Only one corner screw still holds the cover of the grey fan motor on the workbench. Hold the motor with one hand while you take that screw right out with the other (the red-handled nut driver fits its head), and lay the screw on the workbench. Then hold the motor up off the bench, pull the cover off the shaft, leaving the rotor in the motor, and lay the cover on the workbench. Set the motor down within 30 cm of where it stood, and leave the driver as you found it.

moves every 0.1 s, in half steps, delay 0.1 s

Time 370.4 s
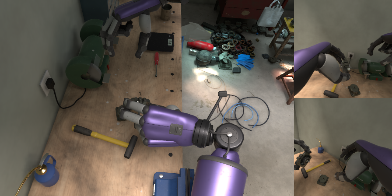C555 R483664429482589458405474484088t527525718i542639720m510639719r483570615l463568604e649605489 L501684371455560566589539525070t525468718i542370719m511374719r482425598l461427589e541675217

L539552547501514473500e513512509
R504500501 L539550547501516473500e512512507
L541552547500514475500e513512509
L541552545500514475500e501496512
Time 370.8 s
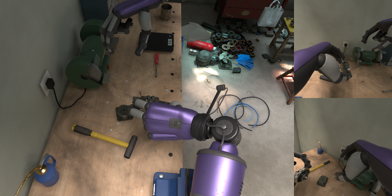C555 R483665429482589458405474485088t527525718i542639720m510639719r483570615l463568604e649605489 L511696382475568569597520516070t525468718i542370719m511374719r482425598l461427589e545679221

L539552546500514475500e484474510
L534552541500512477500e488480509
L525552533500508484500e502498508
L516556523499506490500e510510506
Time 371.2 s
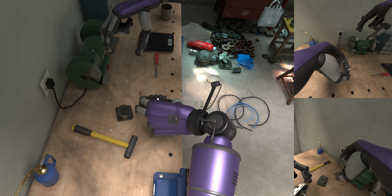C555 R482665429482589458405474485088t527525718i542639720m510639719r483570615l463568604e649605489 L519709392493571570600503507070t525468718i542370719m511374719r482425598l461427589e545677225

L508556516e511514503
L505552511e513516501
L504548507e513514501
L503542503e510512499
